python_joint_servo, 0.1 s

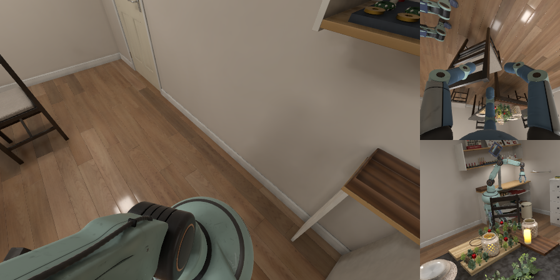R joints -44 23 80 -22 74 46, 423 313 315, 14 -22 -96, 99 10 13, 59, tips 0 -38 147, 32 19 147, -32 19 147. Torso joints 250. Base. Head -120 48. Camera -65 142 736, -34 -58 -74, -87 50 0
arm.servo_j([-0.772, 0.402, 1.402, -0.386, 1.295, 0.805])
arm.gripper.move(0.059)
arm.move_thumb(0.000, -0.038, 0.147)
arm.move_index(0.032, 0.019, 0.147)
arm.move_middle(-0.032, 0.019, 0.147)
torso.move(0.250)
base.move(0.000, 0.000, 0.000)
head.move(-2.096, 0.839)

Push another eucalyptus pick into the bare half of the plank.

arm.gripper.move(0.060)
arm.move_index(0.033, 0.019, 0.147)
arm.move_middle(-0.033, 0.019, 0.147)
base.move(-0.003, -0.031, 0.000)
